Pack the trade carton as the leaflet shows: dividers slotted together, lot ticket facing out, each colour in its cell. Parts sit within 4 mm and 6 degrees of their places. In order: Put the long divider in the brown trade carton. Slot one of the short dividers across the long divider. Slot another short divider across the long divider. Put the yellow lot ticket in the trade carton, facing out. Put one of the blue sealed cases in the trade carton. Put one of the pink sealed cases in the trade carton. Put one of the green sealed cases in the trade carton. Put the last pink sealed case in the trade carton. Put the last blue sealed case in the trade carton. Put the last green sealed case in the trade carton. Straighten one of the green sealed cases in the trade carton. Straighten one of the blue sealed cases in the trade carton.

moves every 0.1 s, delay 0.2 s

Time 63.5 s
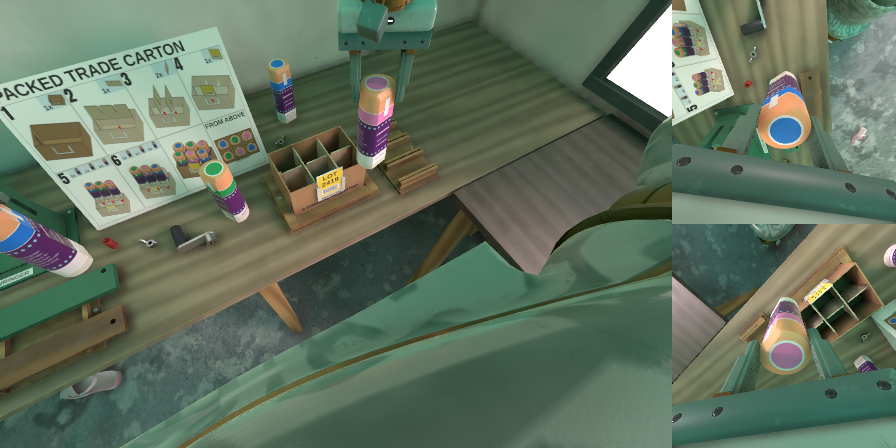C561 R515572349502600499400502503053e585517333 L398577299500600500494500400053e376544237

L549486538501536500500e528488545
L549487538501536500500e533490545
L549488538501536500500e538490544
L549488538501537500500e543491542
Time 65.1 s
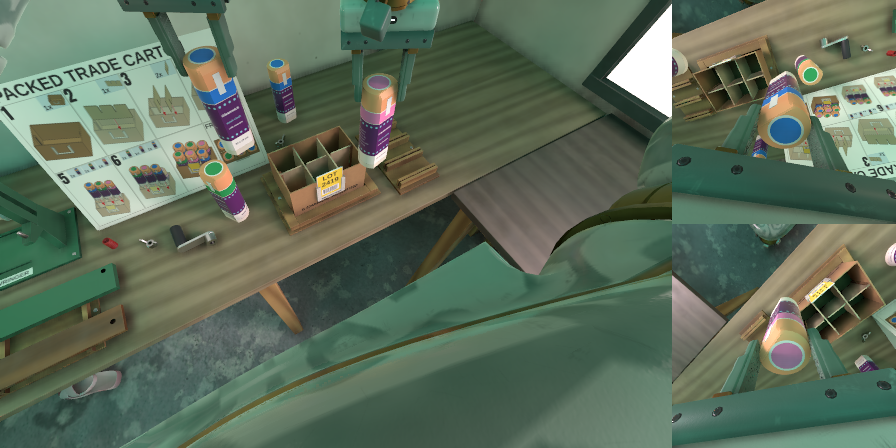C561 R515572349502600499400502503053e585517333 L457562345500600502400500503053e428531282

L500499499
R500499499
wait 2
B501501496
B505505485
B511509470
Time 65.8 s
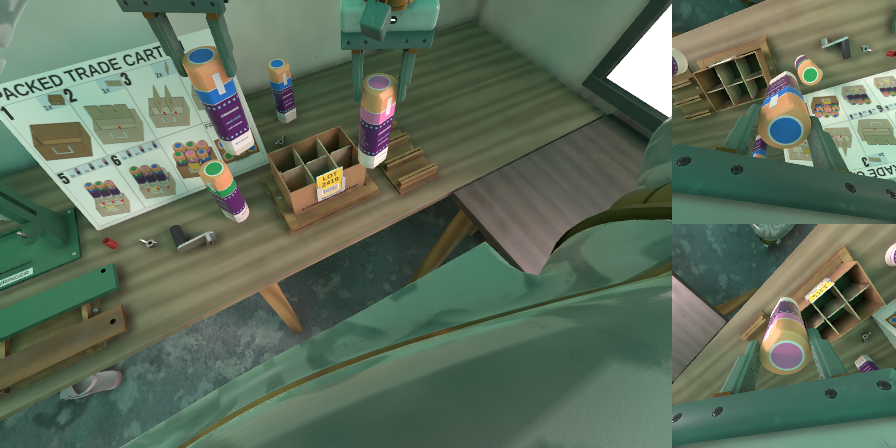C561 R515572349502600499400502503053e585517333 L457562345500600502400500503053e428531282

B517512457
R499500500 B520515448
B521516445
B520515448
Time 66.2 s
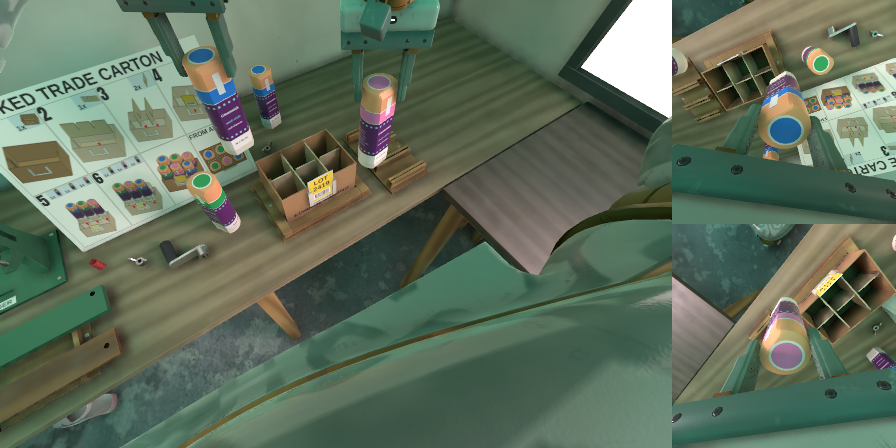C561 R515572349502600499400502503053e585517333 L457562345500600502400500503053e428531282

B516512457
B511509470
B505504485
hold
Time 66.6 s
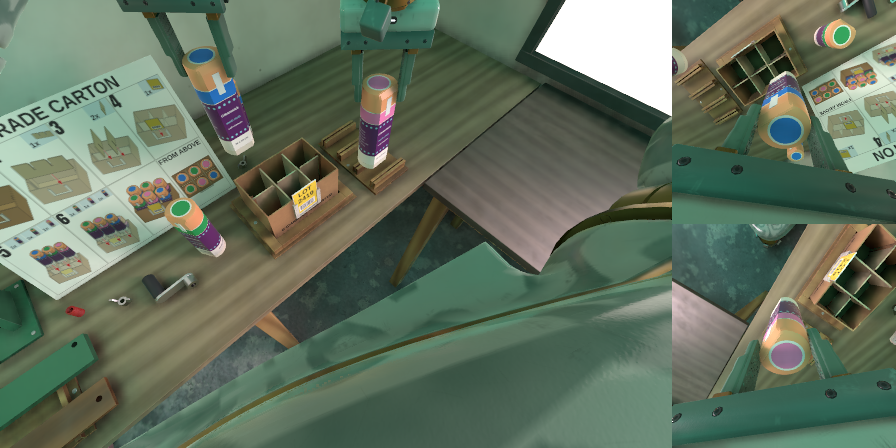C561 R515572349502600499400502503053e585517333 L457562345500600502400500503053e428531282

hold
hold
hold
L499506496
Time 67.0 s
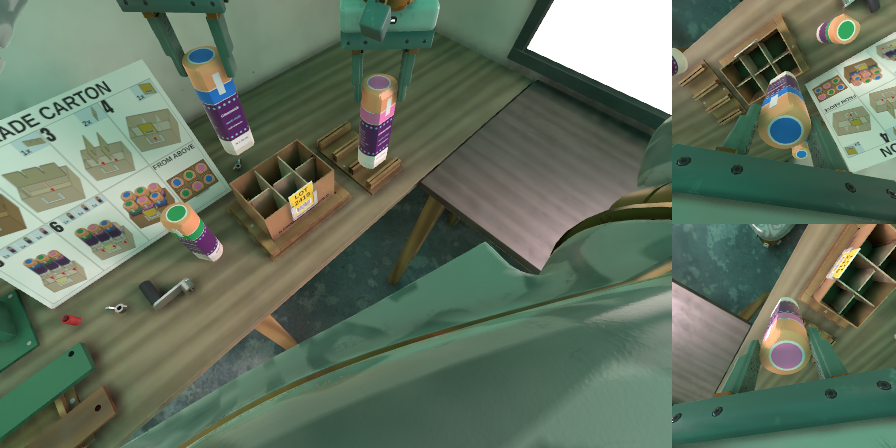C561 R515572349502600499400502503053e585517333 L457562345500600502400500503053e428531282

L499511491
L499514489
L499514490
L499516494
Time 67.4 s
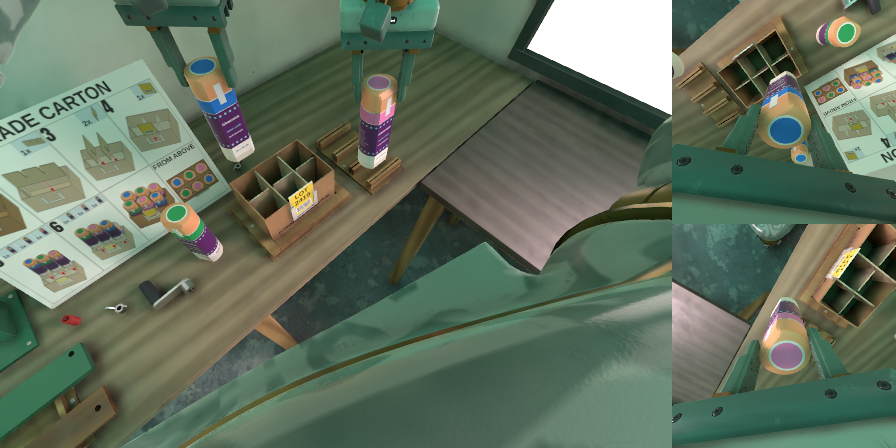C561 R515572349502600499400502503053e585517333 L457566342500600502400500503053e424535281

L500519498
L501526499
L500531499
L499527500
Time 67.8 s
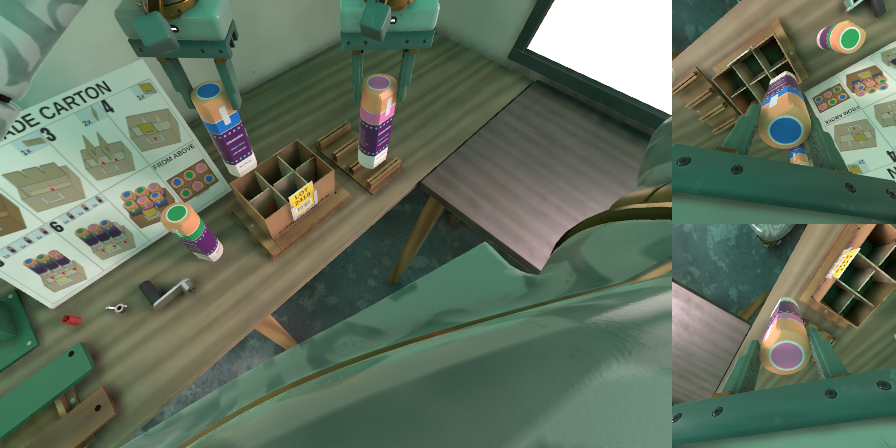C561 R515572349502600499400502503053e585517333 L457575341500600502400500503053e422542280

L500519500
L501510499
hold
hold
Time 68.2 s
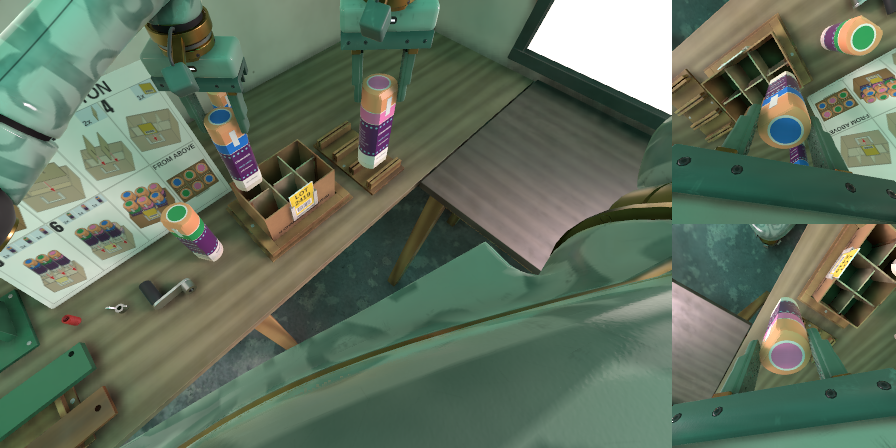C561 R515572349502600499400502503053e585517333 L457584341500600502400500503053e422549279

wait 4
L500498499
hold
hold
hold
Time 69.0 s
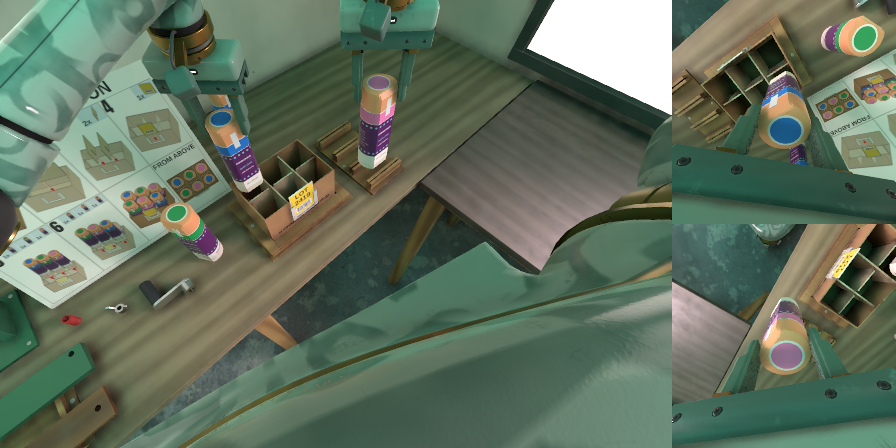C561 R515572349502600499400502503053e585517333 L457584341500600502400500503053e422548279

L501502499500499501500
L501505498
L501510498
L500513499
L499517500
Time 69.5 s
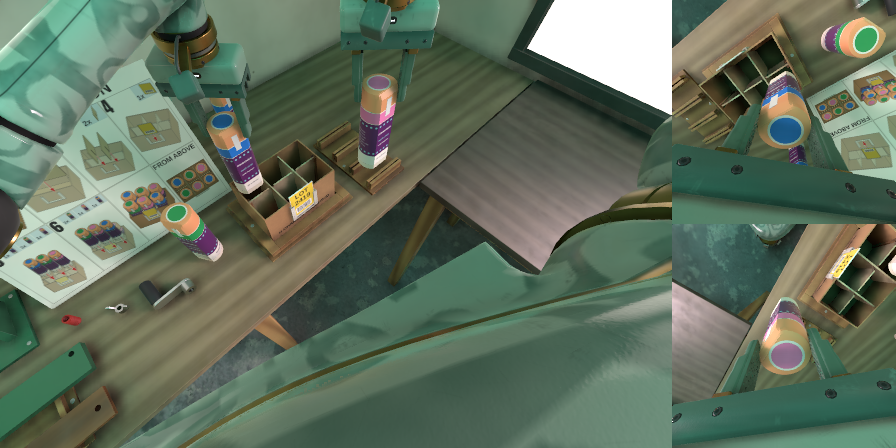C561 R515572349502600499400502503053e585517333 L457586340499600502400499502053e422550279

L500521500
L500528500
L499534500
L499534500
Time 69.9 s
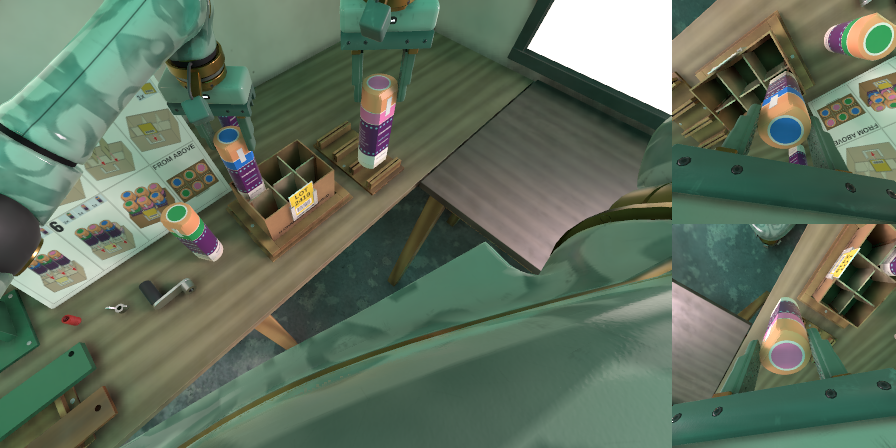C561 R515572349502600499400502503053e585517333 L457596341499600502400499502053e423556278

L499529500
L500521499
L500513499
L500506500
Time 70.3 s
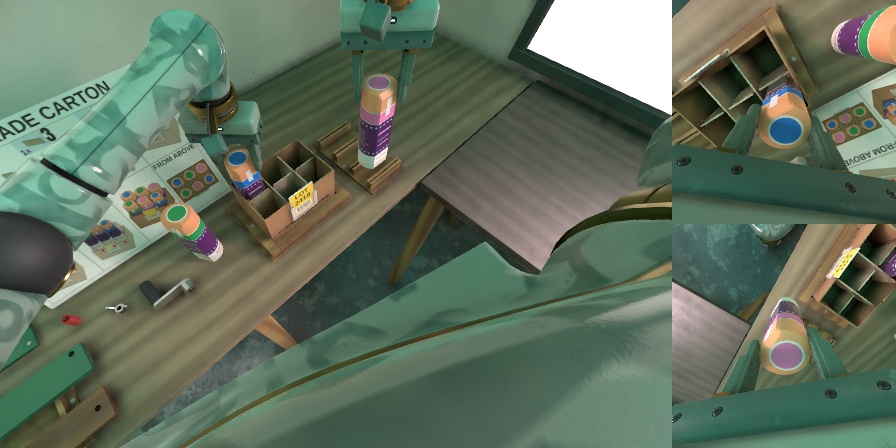C561 R515572349502600499400502503053e585517333 L456609341500600502400500502053e425564276

hold
L500500499
hold
L500500499500500500510
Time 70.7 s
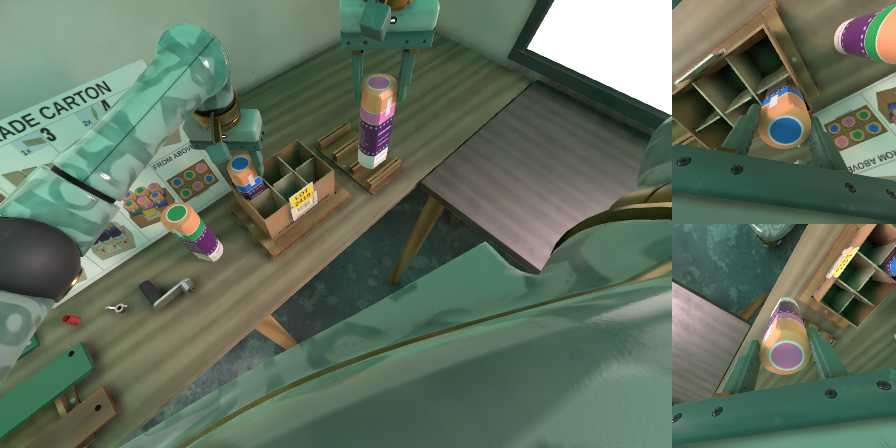C561 R515572349502600499400502503053e585517333 L456610341499600502400499502053e425564276

L500500499500500500508
L500498500
L500493500
R499499500 L500486500
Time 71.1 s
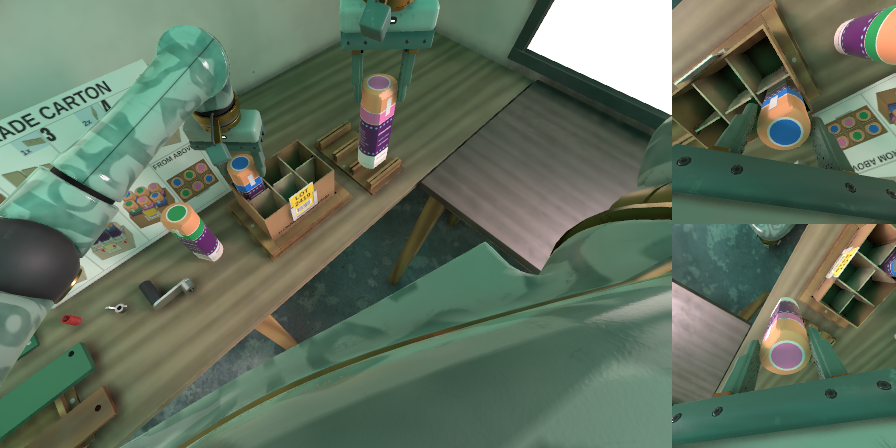C561 R515572349502600499400502503053e585517333 L456610341500600502400500502061e425565275

R493500502 L499476499
R486501504 L496470499500499500500
R476502508 L480473497500494500500
R467504511 L463481495499488500500
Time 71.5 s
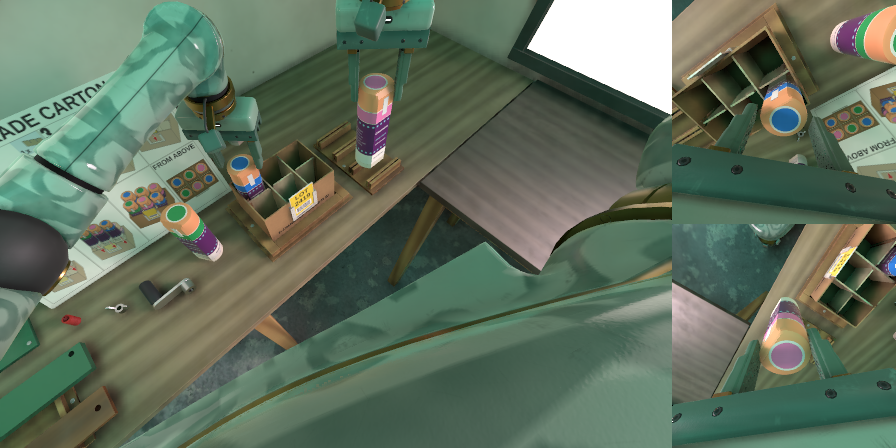C561 R512572350502600499400502503053e582517334 L456601341499600502400499501061e423560277

R457505514 L449492493499485500500
R452505516 L443500493499483500500e470502484
R449505517501499501500 L443504492499483499500
R451506517 L446504492499484500500
